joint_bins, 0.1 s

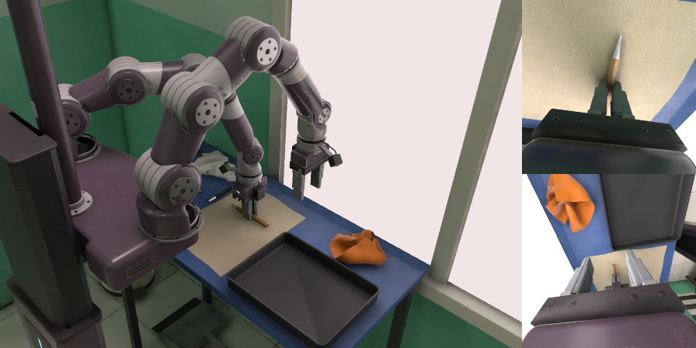R joints 7 25 24 97 0 35 -98, 450 -238 216, -1 0 -100, -100 -1 1, 60. L joints -30 68 12 77 0 22 -60, 451 -34 14, 1 0 -100, 100 1 1, 13. Torso joints 798. Base. Camera -444 -913 1041, 60 56 -58, 69 -72 1

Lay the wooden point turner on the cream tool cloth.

128 128 128 128 128 128 128 163 128 128 128 128 128 128 128 76 128 128 128 128
